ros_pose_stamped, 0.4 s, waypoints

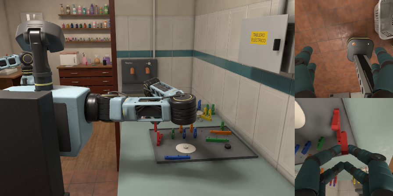R 391 -394 132, 40 -6 -91, 15 99 0, 5, tips 18 -9 130, 19 12 130, -19 5 128, -19 -5 128. L 406 283 226, 0 0 -100, 0 -100 0, 112, tips 19 66 131, 19 -66 131, -19 -66 131, -19 66 131. Base. Camera -737 -459 582, 95 9 -28, 10 -100 -1
right_pose: {position: {x: 0.3906, y: -0.3939, z: 0.1320}, orientation: {x: 0.073, y: 0.976, z: -0.018, w: 0.206}}
right_gripper: {position: 0.0052}
right_thumb: {thumb_x: 0.0185, thumb_y: -0.0093, thumb_z: 0.1300}
right_index: {index_x: 0.0186, index_y: 0.0121, index_z: 0.1303}
right_middle: {middle_x: -0.0186, middle_y: 0.0050, middle_z: 0.1277}
right_ring: {ring_x: -0.0186, ring_y: -0.0047, ring_z: 0.1278}
left_pose: {position: {x: 0.4063, y: 0.2833, z: 0.2256}, orientation: {x: 1.000, y: 0.000, z: 0.000, w: 0.001}}
left_gripper: {position: 0.1117}
left_thumb: {thumb_x: 0.0186, thumb_y: 0.0661, thumb_z: 0.1310}
left_index: {index_x: 0.0186, index_y: -0.0661, index_z: 0.1310}
left_middle: {middle_x: -0.0186, middle_y: -0.0661, middle_z: 0.1310}
left_ring: {ring_x: -0.0186, ring_y: 0.0661, ring_z: 0.1310}
base: {forward: 0.0000, left: 0.0000, turn_left: 0.000}

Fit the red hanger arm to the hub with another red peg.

right_pose: {position: {x: 0.3891, y: -0.3944, z: 0.1041}, orientation: {x: 0.073, y: 0.976, z: -0.017, w: 0.205}}
right_gripper: {position: 0.0000}
right_thumb: {thumb_x: 0.0185, thumb_y: 0.0123, thumb_z: 0.1186}
right_index: {index_x: 0.0186, index_y: -0.0244, index_z: 0.1044}
right_middle: {middle_x: -0.0186, middle_y: -0.0214, middle_z: 0.1083}
right_ring: {ring_x: -0.0186, ring_y: 0.0215, ring_z: 0.1084}
left_pose: {position: {x: 0.4067, y: 0.2832, z: 0.2254}, orientation: {x: 1.000, y: 0.000, z: -0.001, w: 0.001}}
base: {forward: 0.0002, left: 0.0000, turn_left: 0.000}
